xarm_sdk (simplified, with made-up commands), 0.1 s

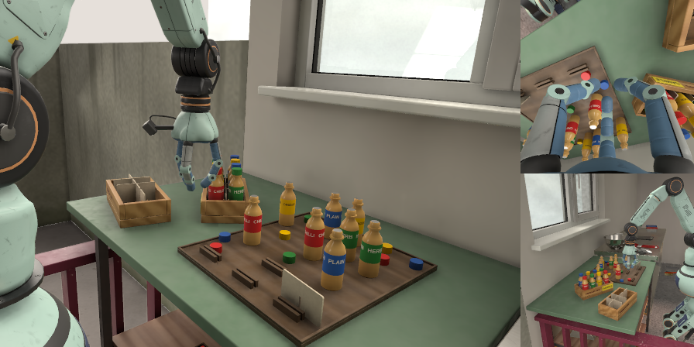R 387 160 145, 1 1 -100, 85 52 1, 23, tips 0 -20 147, 17 10 146, -17 10 147. Base. Camera -105 -475 382, 71 65 -26, 68 -73 6
arm.set_servo_cartesian([387.4, 160.0, 145.5, 179.3, -0.1, 121.6])
arm.set_gripper_position(140)
arm.move_thumb(0.0, -19.6, 146.6)
arm.move_index(17.1, 9.7, 146.5)
arm.move_middle(-17.4, 9.6, 146.6)
base.move(0.0, 0.0, 0.0)

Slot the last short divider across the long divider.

arm.set_servo_cartesian([382.9, 104.5, 144.2, 179.8, 0.2, 114.1])
arm.set_gripper_position(142)
arm.move_thumb(0.0, -19.7, 146.6)
arm.move_index(17.3, 9.8, 146.7)
arm.move_middle(-17.7, 9.7, 146.8)
base.move(0.1, 0.2, 0.0)
